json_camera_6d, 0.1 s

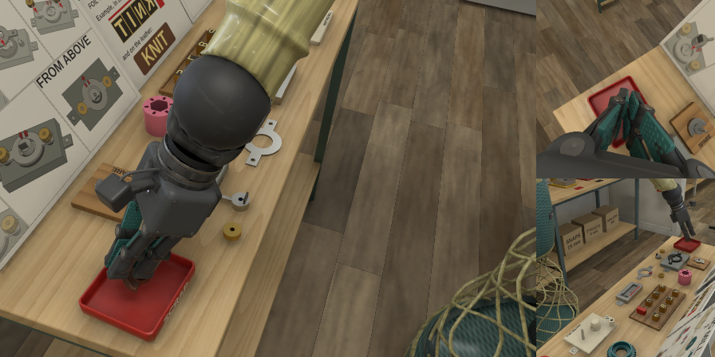R -154 94 577, -49 71 51, -37 -70 61, 4. Camera 567, 8 -68 -73
{"arm": {"position": [-0.154, 0.094, 0.577], "rotation": [-0.789, -0.104, -0.606, -0.374, -0.701, 0.607], "gripper": 0.004}}

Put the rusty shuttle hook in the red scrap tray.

{"arm": {"position": [-0.154, 0.098, 0.580], "rotation": [-0.789, -0.104, -0.606, -0.374, -0.701, 0.607], "gripper": 0.000}}
